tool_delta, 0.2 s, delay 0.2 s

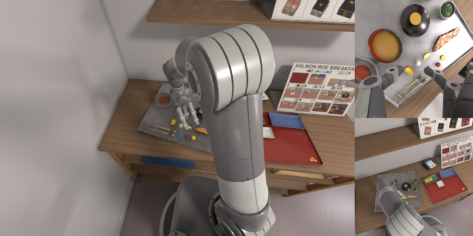R 23 643 499, 11 99 2, 43 -3 -90, 52, tips 0 -39 176, 30 124 157, 0 37 178, -30 124 157. Base. Camera 766, 0 82 57, 100 0 0

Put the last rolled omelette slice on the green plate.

R457483520498500540501t500500500i500499501m500500500r500500501 B500500500
